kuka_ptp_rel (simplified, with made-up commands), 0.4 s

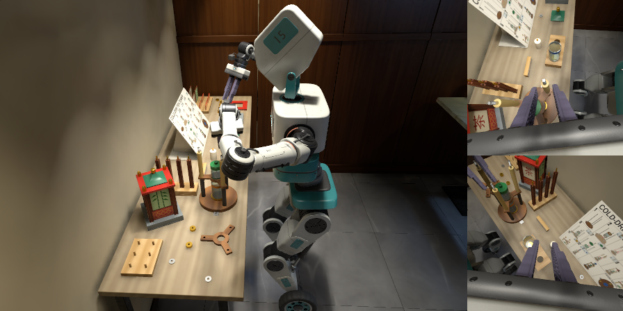R joints 125 86 -85 127 -64 89 3, 360 -279 367, 36 35 -87, 71 -71 0, 28. L joints 109 46 -89 129 -75 64 10, 351 28 290, 13 -49 -86, -97 -26 0, 34. Torso joints 338. Base. Camera 215 1249 1060, 7 -83 -56, -100 -6 -3

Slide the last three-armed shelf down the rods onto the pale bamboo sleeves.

R: PTP_REL {A1 0.04, A2 -0.09, A3 0.04, A4 0.06, A5 0.01, A6 0.01, A7 0.14}
L: PTP_REL {A1 4.73, A2 7.58, A3 5.27, A4 -0.07, A5 9.59, A6 8.99, A7 -3.86}
